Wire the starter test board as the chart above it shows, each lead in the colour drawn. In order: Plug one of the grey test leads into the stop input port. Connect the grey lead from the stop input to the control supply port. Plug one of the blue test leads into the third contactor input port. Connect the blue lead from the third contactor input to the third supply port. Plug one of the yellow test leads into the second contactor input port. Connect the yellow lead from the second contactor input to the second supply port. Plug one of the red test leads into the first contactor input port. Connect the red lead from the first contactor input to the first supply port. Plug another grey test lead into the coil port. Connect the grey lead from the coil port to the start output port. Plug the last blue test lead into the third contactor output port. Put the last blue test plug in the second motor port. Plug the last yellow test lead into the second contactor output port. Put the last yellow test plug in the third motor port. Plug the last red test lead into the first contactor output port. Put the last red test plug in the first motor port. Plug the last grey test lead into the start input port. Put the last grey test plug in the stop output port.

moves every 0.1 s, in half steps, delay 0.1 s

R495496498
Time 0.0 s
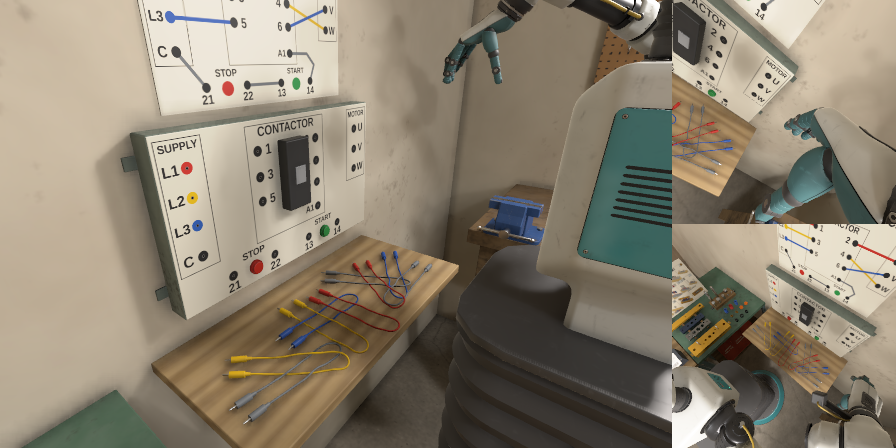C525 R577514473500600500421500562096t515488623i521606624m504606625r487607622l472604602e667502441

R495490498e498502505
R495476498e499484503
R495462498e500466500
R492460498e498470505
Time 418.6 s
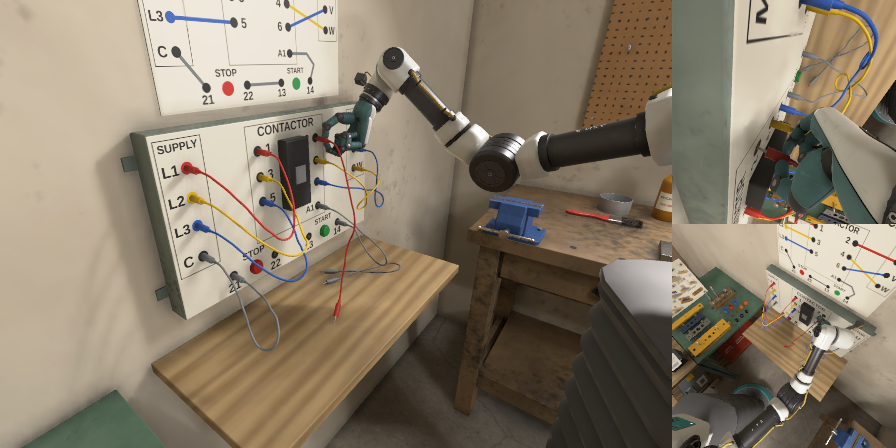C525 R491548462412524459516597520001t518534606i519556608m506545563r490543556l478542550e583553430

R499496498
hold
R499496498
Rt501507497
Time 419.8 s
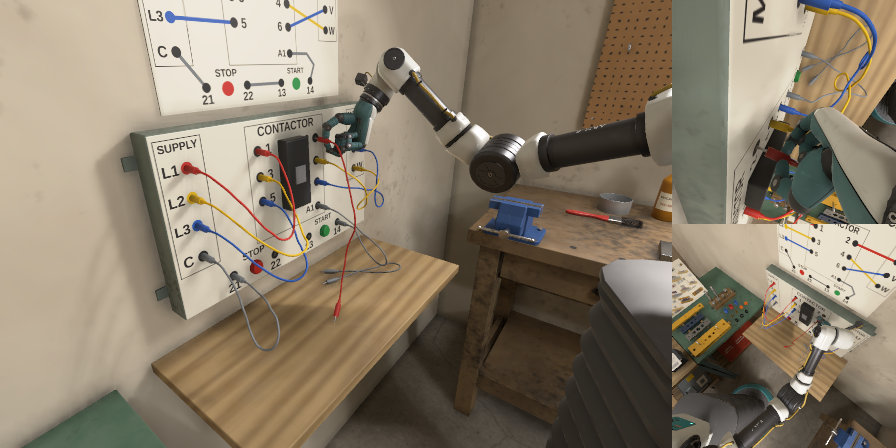C525 R491548462412524459516597520001t518535606i519556607m506545563r490543556l478542550e583553430

R506496494
hold
Rt501506497
hold
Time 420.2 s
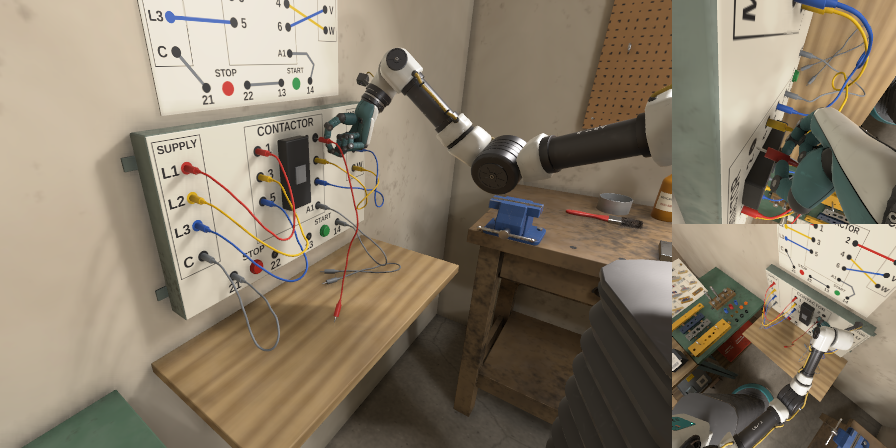C525 R492548462412524459516597520001t518534606i519556608m506545563r490543556l478542550e584554431

hold
hold
R502494499
R500492500
R498492501
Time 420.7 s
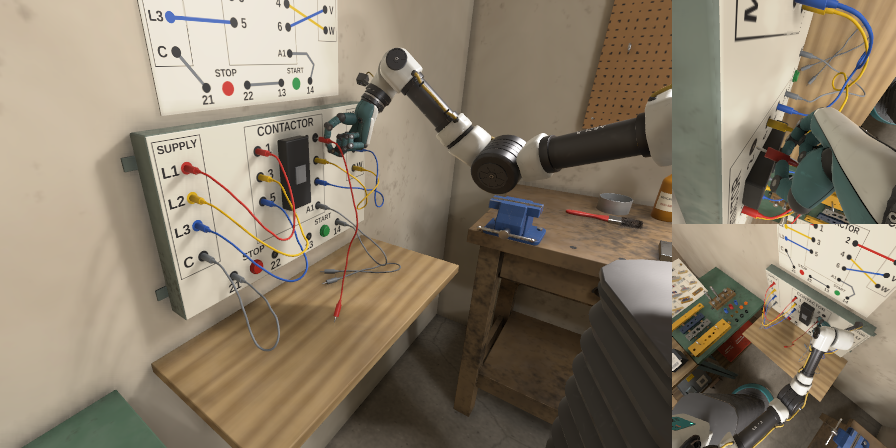C525 R492548462412524459516597520001t518534606i519556607m506545563r490543556l478542550e584554431

R497494502
R498496501499500498500
R499496498
R501496497500500500500
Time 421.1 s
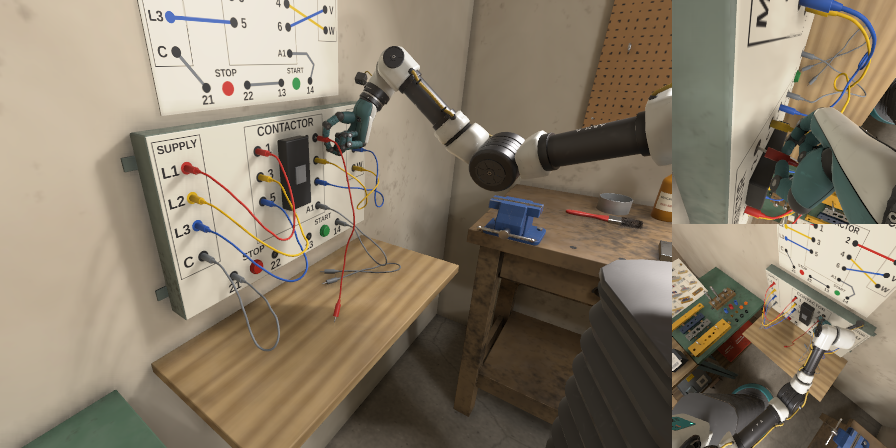C525 R491547463412524459517597520001t518534606i519556608m506545563r490543556l478542550e583552430

hold
hold
hold
R503496501
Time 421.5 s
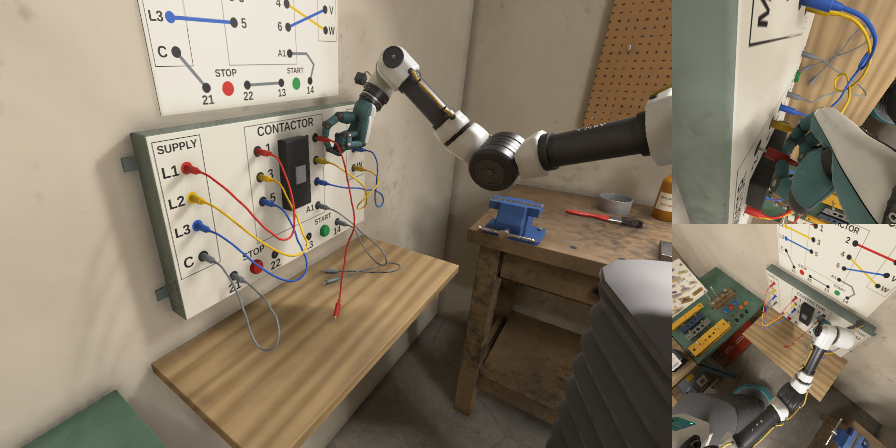C525 R491547463412524459517597520001t518534606i519556608m506545563r490543556l478542550e582552430

R502496503
R500494504
R496494505
R491496505t501508497i502492495
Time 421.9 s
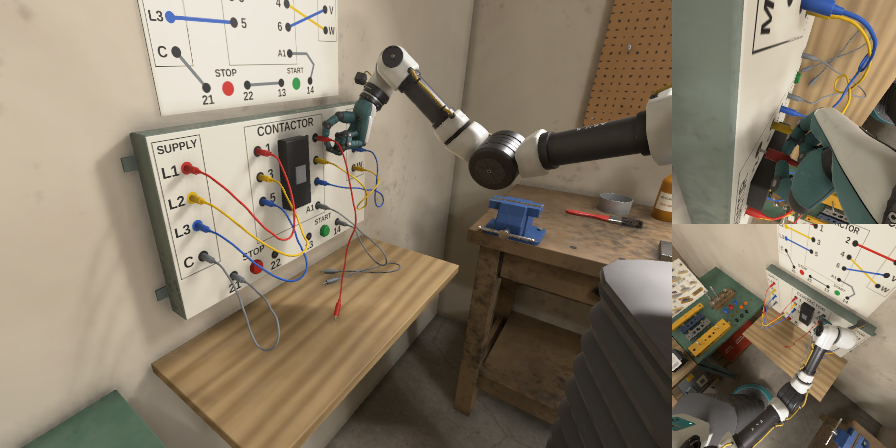C525 R491547464412524458517597520001t518534606i519557608m506545563r490543556l478542550e582551430

R490496506t501509496i502490494
R492496502t502511495i503489493
Rt502512494i503487492
Rt503513494i501485490
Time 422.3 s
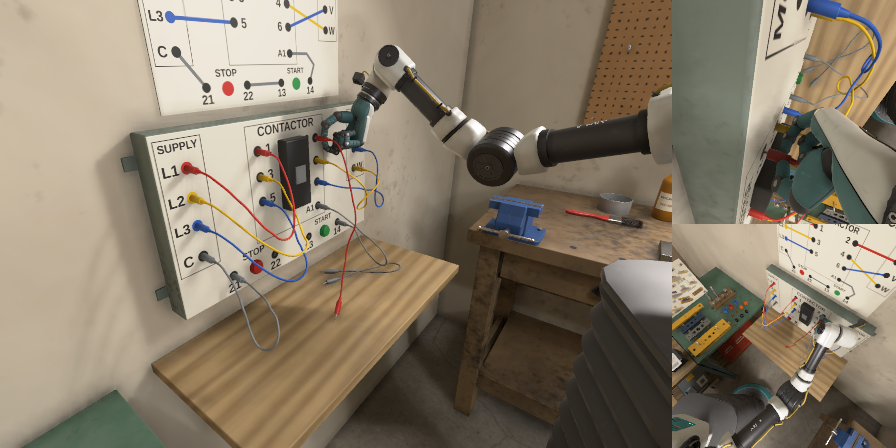C525 R490547465412524458517597520001t517535606i524557608m506545563r490543556l478542550e581550430

Rt504514493i498484488
Rt504512495i502487491
Rt504513494i503486491
Rt504514493i503485490
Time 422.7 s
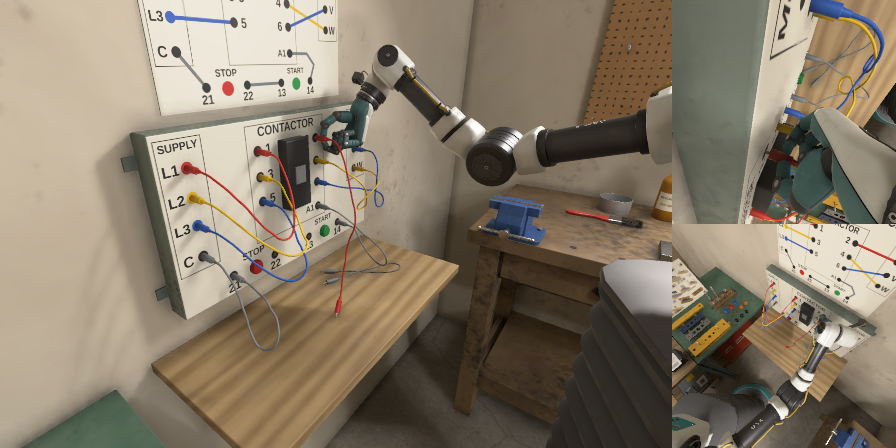C525 R489547465412524459517597520001t516535606i519557608m506545563r490543556l478542550e580549430

hold
hold
Rt502507497i501492495
Rt500500501i500499500
R502496496t500498500i500502500
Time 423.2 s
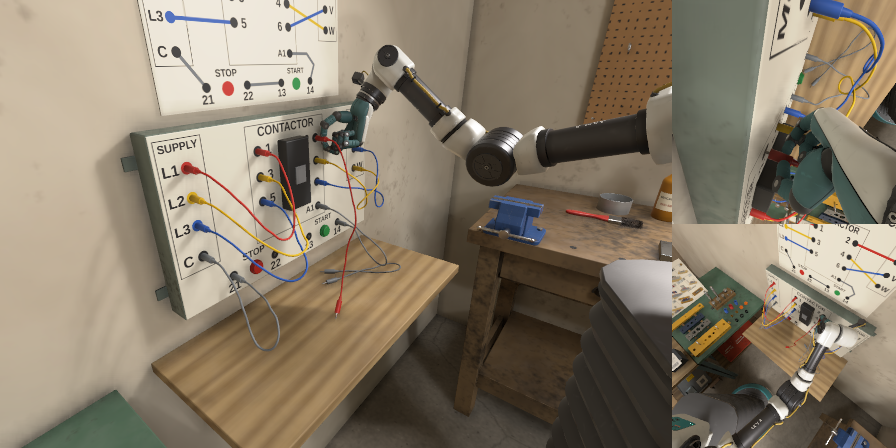C525 R489547465412524459517597520001t516535606i518557608m506545563r490543556l478542550e580549430

Rt500496502i500504500
Rt500496501
Rt500498500
Rt501501499i500502500m500499504r500499502l500499501
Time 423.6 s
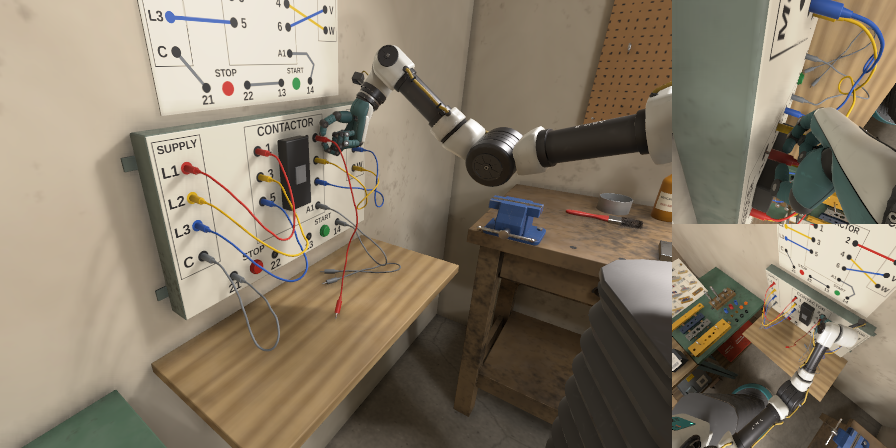C525 R489547465412524459517597520007t516531607i518561608m506545563r490543556l478542550e580550430

Rm500499506r500498506l501498505
Rm500500506r500499504l500499504
Rm500500506r500497504l500500504
R507496489499502498500i499500500m500500505r500498504l500499504
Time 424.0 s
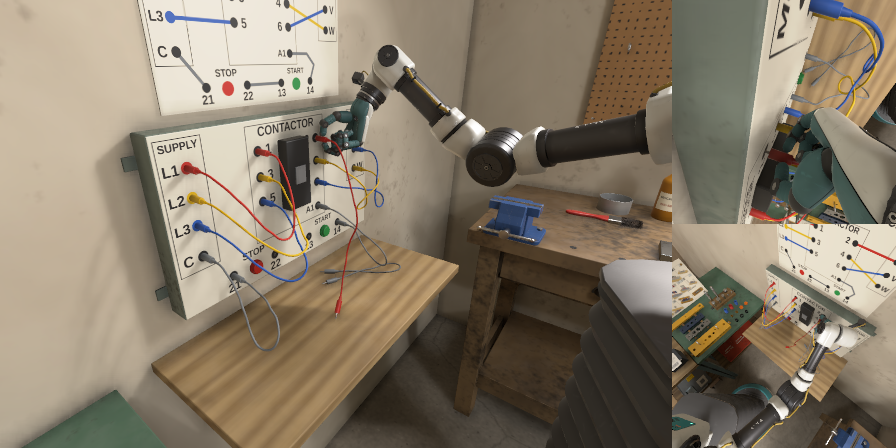C525 R489547465412524459517597520006t517532606i518562608m506544569r490542560l478540555e580550430

R513496479497504495500m500500504l501499504
R517496477495506496500t500505500i500495500r500501504l501499503
hold
Ri501494500
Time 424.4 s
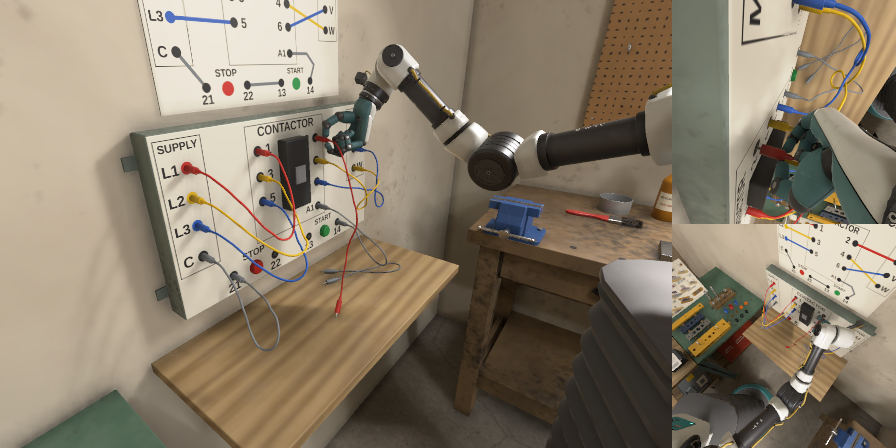C525 R491547462411525461520597517002t517534606i518560608m506544574r490540565l479539559e582552430

Ri501494500
Ri500499499
Rt501500498i501497497r500500499
Rt501504497i501494496m500500497r500500497l500500498
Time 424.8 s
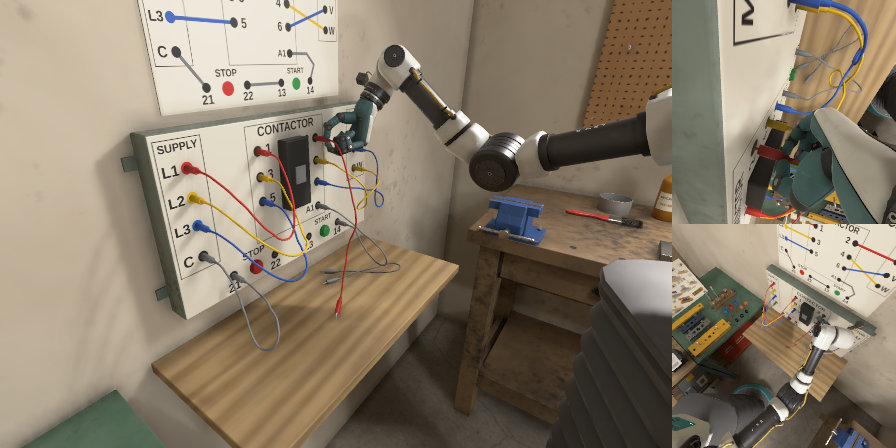C525 R492547462411525461520597517000t517536607i519556609m506544574r490541566l479539559e582552430

Rt502507495i502491495l501500497
R499496498t501509496i502490495m500500497r500500497
R494496501i502490494m500500497r500500497l501501497
R490494506t501510495i501489494m500500497r500500497
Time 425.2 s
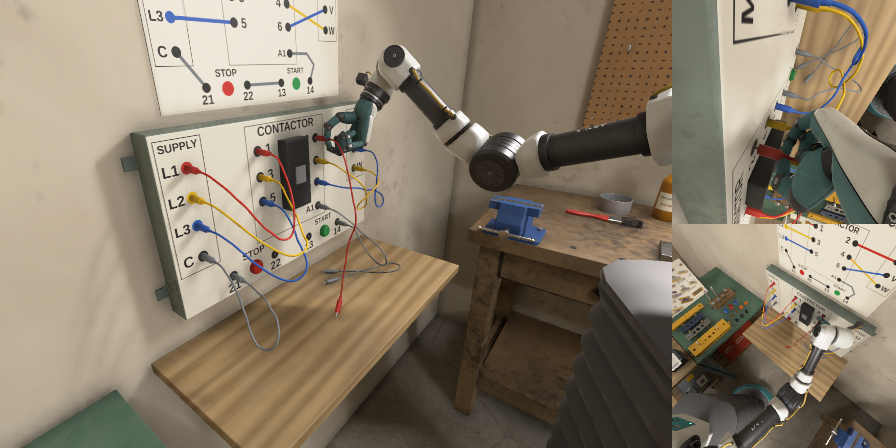C525 R492547462412525460520597517000t518537605i521555607m506544570r490540563l479539557e582552430

R486494508t501510495m500500497r500500497l500500498
R483494510m500500497r500500497l500500498
R482496513m500500497l500500498
R481496511m500500497r500501497l500501498
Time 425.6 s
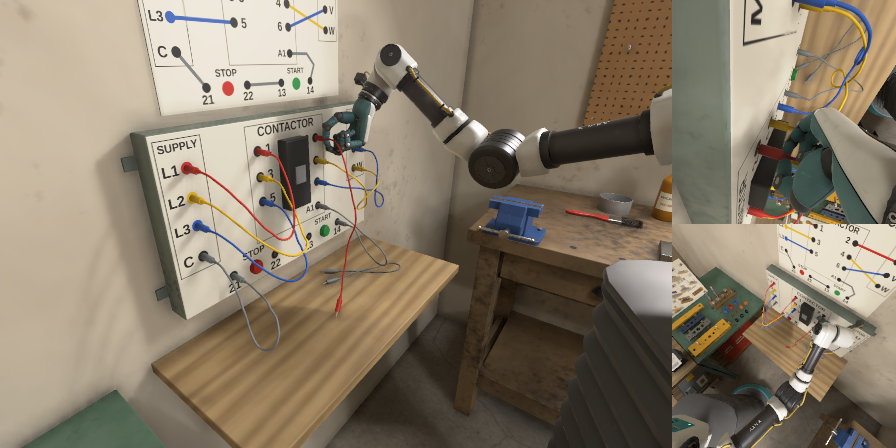C525 R490547463411525461520597517000t516538605i519554607m506544566r490540559l479540553e580551429

hold
Ri502488494m500501498l500501499
Rr499501499l500501499
hold
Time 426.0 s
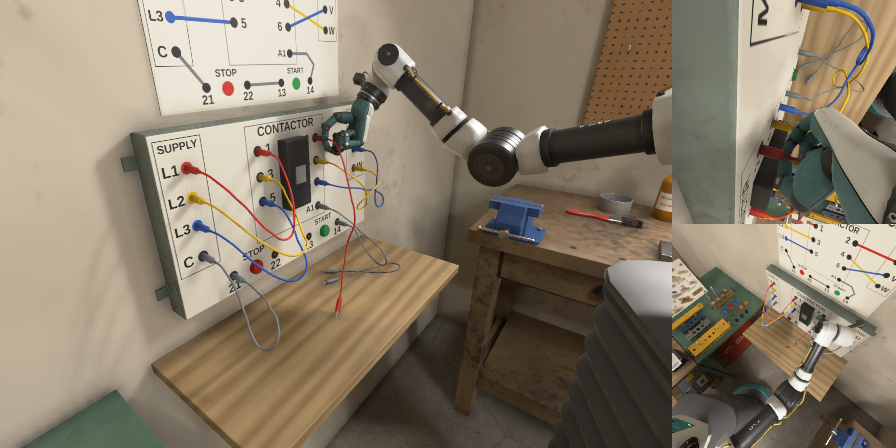C525 R490547463412525461520597516000t516538605i519555607m506545563r490541557l478541552e579549429

hold
R491494505t502505497i500493496m500499502r500500502l500500501
R495494503t501498501i499502500m500500506r500499503l501499503
R499496498t501492502i498509501m500499510r500499507l500499505
R507496496t501491502i498510501r500499505l500499504
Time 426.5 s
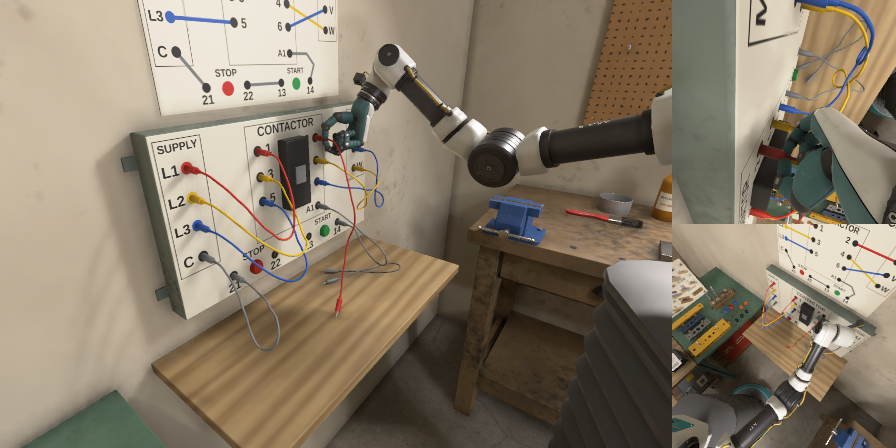C525 R490547463411525461520597516000t516537605i519556607m506544566r490541558l478541552e580550429

R517494497t502492502i499508501
R530488499t501497500i500503500m500500502r500500502l500500502
R550484495i500499500r500500502
R566484490503498501500i500499500r500500502l501500502
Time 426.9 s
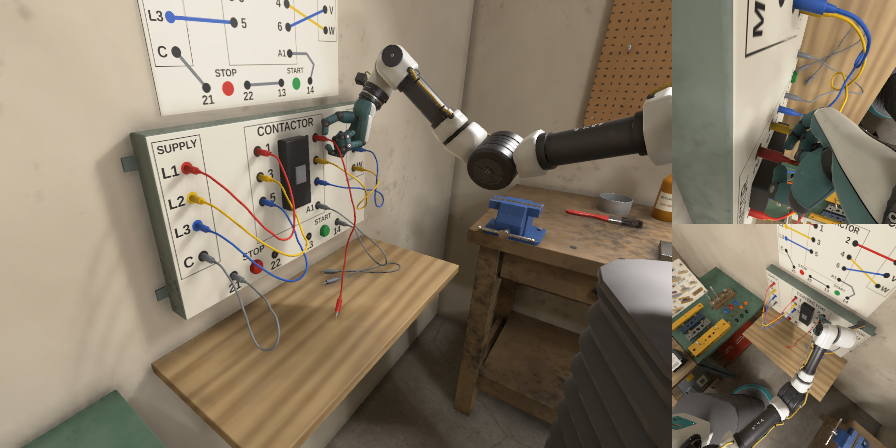C525 R492547464411525461520597517012t518528607i517566608m506544574r490540563l478540557e583552431

R568492487509494500500t499500500r500500502
R559496483516490500500i500501500
R549504477523484501500l500499501
R542508472530480499500
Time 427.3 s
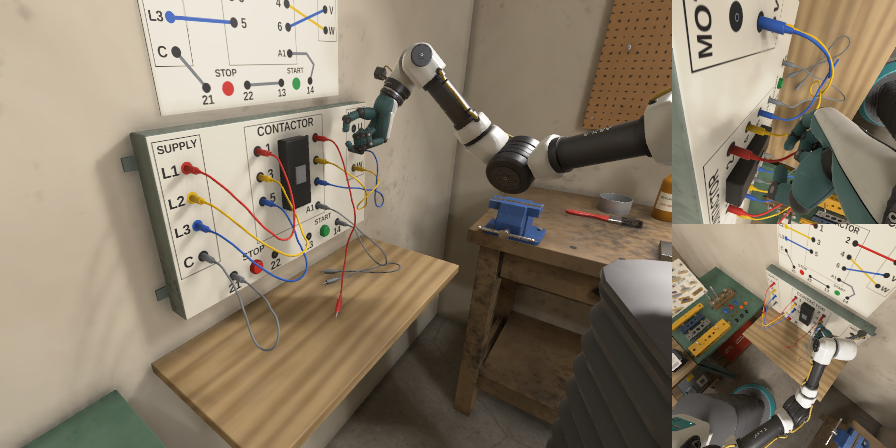C525 R504545462413527460519595523011t517528607i518565608m506543574r490540566l479540559e596556437

R539512467531476498500
R539514464531476498500
R539518459530474497500
R536518459530474497500
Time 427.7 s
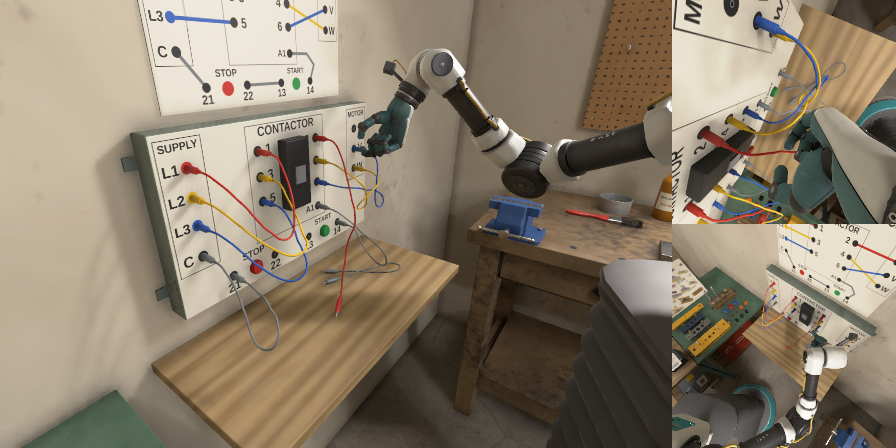C525 R513549456419537454514588545011t517528607i518566608m506543574r490540566l478539559e606560440

R535522457531474494500
R534524455529474495500
R533526453529472495500
R533526453528472496500
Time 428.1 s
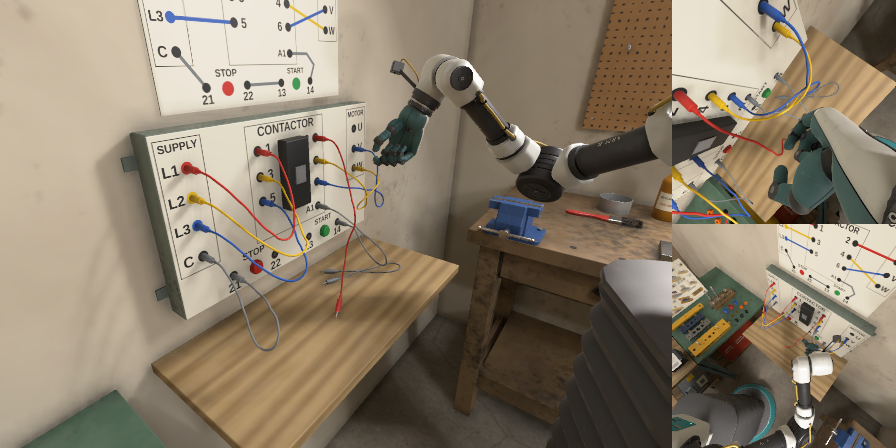C525 R520554447429550450507576564011t517528607i518566608m506543574r490540566l478539559e614563441

R533526453528472493500
R532528454528472493500
R530528455527472494500
R529530458528472496500
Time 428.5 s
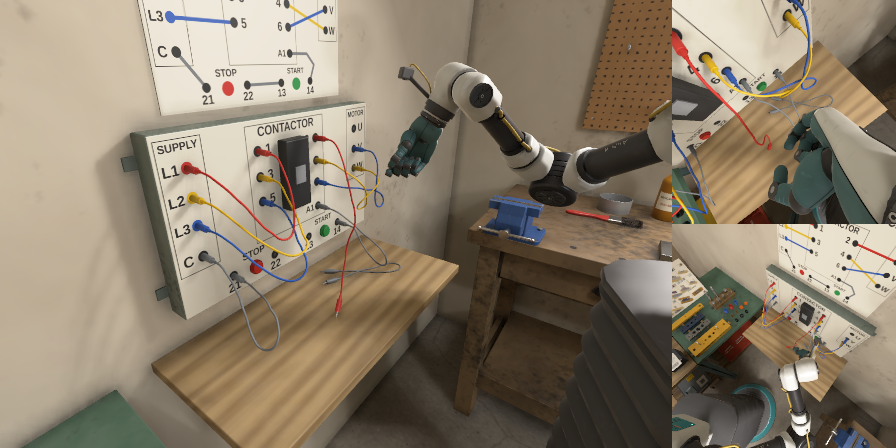C525 R528561439441562448496562579011t517528607i518566608m506543574r490540566l478539559e621566440

R528530461528472496500
R528532464528472496500
R525532467528472496500
R524532470529474495500
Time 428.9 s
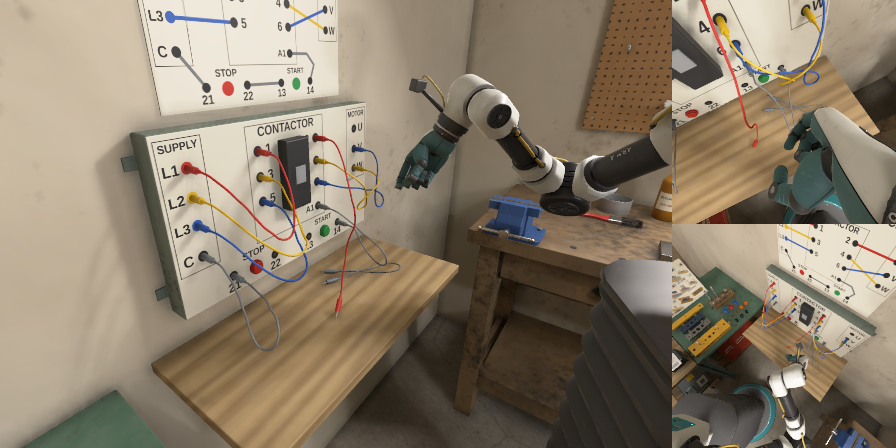C525 R534568431453573451482546587011t517528607i518566608m506543574r490540566l478539559e626571437

R522534474530474497500
R519536478530474497500
R517538481531474494500
R516540484531476494500
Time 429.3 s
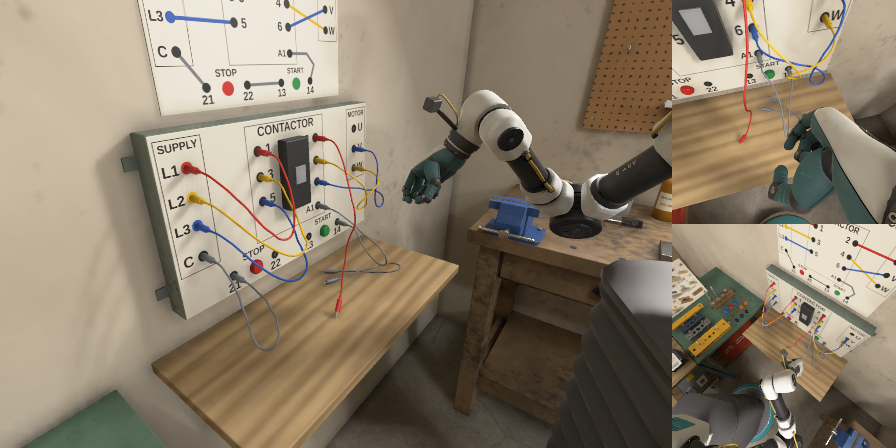C525 R539576427463584460466528590011t517528607i518566608m506543574r490540566l478539559e627581428

R515546482530476492500
R513548483532476491500
R512550481530476488500
R511552482529476486500
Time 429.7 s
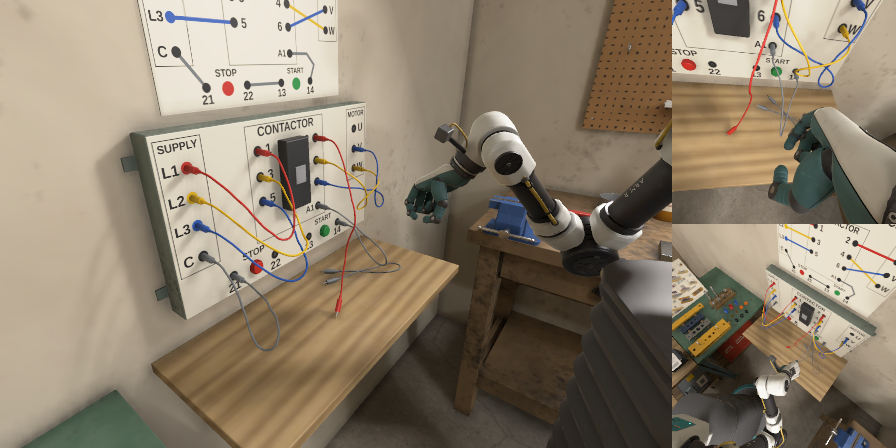C525 R543585425473592473452512587011t517528607i518566608m506543574r490540566l478539559e626594409

R509554479528476484500
R506550478526478485500
R505532484517486490500
R502512492509494495500
